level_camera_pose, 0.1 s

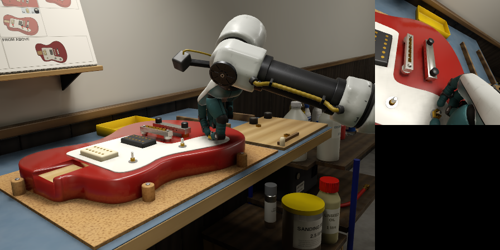R 44 204 704, 0 100 0, -31 0 95, 10, tips 18 29 107, 18 65 108, 6 43 74, -10 41 62, -22 40 56. Base. Camera 258, -1 24 97, 100 4 0
R511551426500600500469500595010t500500500i500500500m500500500r500500500l500500500 B500500500

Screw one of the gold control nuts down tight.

Ri500500499r500500503l501500503
